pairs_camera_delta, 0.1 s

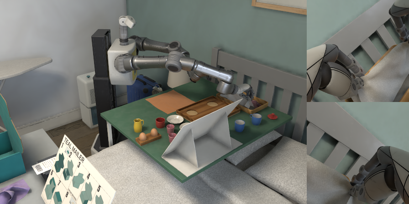R 614 -30 1934, 52 65 55, 79 -62 -2, 0, tips 17 43 134, 25 53 135, 9 53 136, -11 51 132. L 503 -109 2052, 43 75 50, -88 48 5, 0, tips 20 -56 129, 27 -66 137, 5 -58 134, -11 -56 131. Base. Camera 978, -1 -88 -47

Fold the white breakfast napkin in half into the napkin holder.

R: position x=-4 y=+4 z=-1 rotation rx=+0.0 ry=-0.2 rz=+0.2 grip=+1 thumb thumb_x=+5 thumb_y=+39 thumb_z=-21 index index_x=-7 index_y=-23 index_z=-12 middle middle_x=-4 middle_y=-14 middle_z=-8 ring ring_x=+0 ring_y=+0 ring_z=+0 | L: position x=-3 y=+1 z=-2 rotation rx=-0.4 ry=+0.5 rz=+0.2 thumb thumb_x=+2 thumb_y=-24 thumb_z=-14 index index_x=-6 index_y=+28 index_z=-13 middle middle_x=+0 middle_y=+7 middle_z=-4 ring ring_x=+0 ring_y=+0 ring_z=+0 | base forward=+0 left=+0 turn_left=+0.0
